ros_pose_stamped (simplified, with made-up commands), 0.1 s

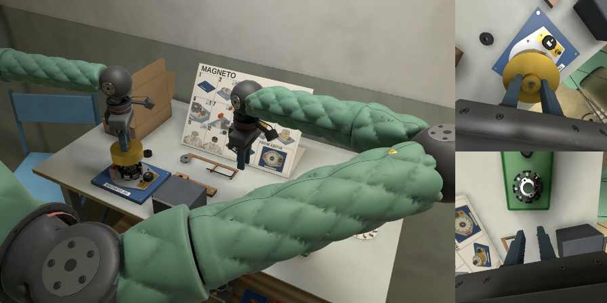R 661 -229 152, 0 1 -100, -100 4 0, 22. L 595 137 139, 0 1 -100, -90 -44 0, 31. Base. Camera -134 -546 818, 73 34 -59, 43 -90 2
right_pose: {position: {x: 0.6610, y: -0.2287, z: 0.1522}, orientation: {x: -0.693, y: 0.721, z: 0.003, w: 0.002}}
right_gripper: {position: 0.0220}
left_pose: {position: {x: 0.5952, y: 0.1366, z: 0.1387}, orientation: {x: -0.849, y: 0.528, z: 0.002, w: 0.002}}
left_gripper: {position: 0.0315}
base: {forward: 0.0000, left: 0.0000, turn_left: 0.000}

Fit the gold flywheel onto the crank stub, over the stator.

right_pose: {position: {x: 0.6610, y: -0.2288, z: 0.1521}, orientation: {x: -0.693, y: 0.721, z: 0.002, w: 0.001}}
left_pose: {position: {x: 0.5949, y: 0.1356, z: 0.1314}, orientation: {x: -0.849, y: 0.528, z: 0.002, w: 0.002}}
left_gripper: {position: 0.0005}
